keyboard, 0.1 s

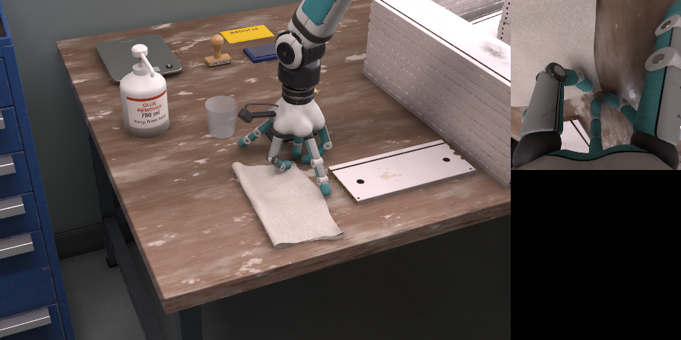R 81 795 1141, 0 100 0, 72 0 70, 26, tips 0 -21 133, 112 -36 130, 12 17 132, -12 17 133, -113 -37 129. Camera 797, 0 58 82, 100 0 0

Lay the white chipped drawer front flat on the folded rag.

> d2 w2
